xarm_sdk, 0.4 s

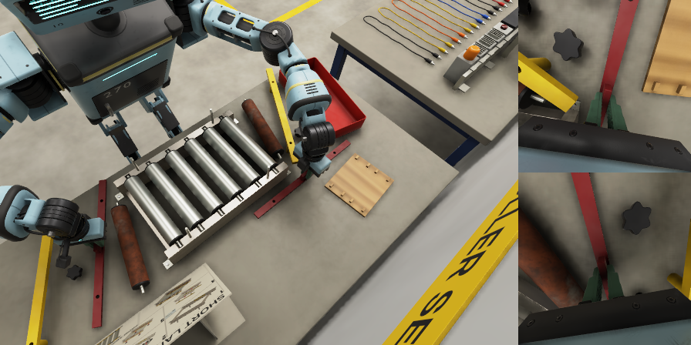R 442 -357 828, 0 0 -100, -49 -87 0, 11. L 668 271 829, 0 1 -100, 100 0 0, 11. Base. Camera 922 -191 1716, -35 34 -87, 65 76 3
right.set_servo_cartesian([441.9, -356.6, 827.9, 179.9, 0.0, -29.1])
right.set_gripper_position(86)
left.set_servo_cartesian([668.1, 271.2, 828.9, 179.9, -0.3, 90.1])
left.set_gripper_position(86)
base.move(0.0, 0.0, 0.0)

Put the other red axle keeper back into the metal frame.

right.set_servo_cartesian([440.9, -352.8, 896.1, 180.0, -0.1, -29.8])
right.set_gripper_position(0)
left.set_servo_cartesian([664.6, 245.3, 884.5, 179.7, -0.3, 90.2])
left.set_gripper_position(0)
base.move(0.2, 0.1, 0.0)
